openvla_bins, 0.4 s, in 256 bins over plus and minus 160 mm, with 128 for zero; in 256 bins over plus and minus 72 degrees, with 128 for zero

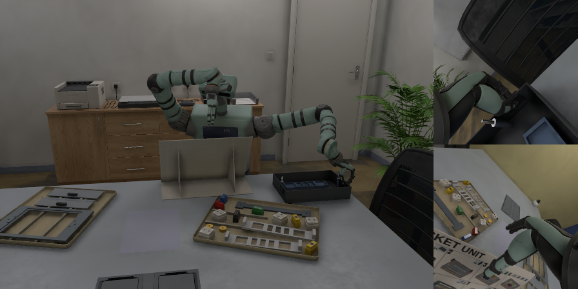R -17 -108 1588, 0 95 31, -12 31 -94, 81, tips 13 -10 103, 18 89 104, 3 90 105. L 590 173 1653, 3 95 32, -99 7 -11, 7, tips 12 -29 104, 17 -48 105, 3 -49 105. Base. Camera 742, 0 -95 -31

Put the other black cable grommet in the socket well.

128 128 128 128 128 128 255 128 128 128 128 128 128 128 128 128 128 128 128 128 128 128 31 127 142 132 128 119 131 128 123 130 128 128 128
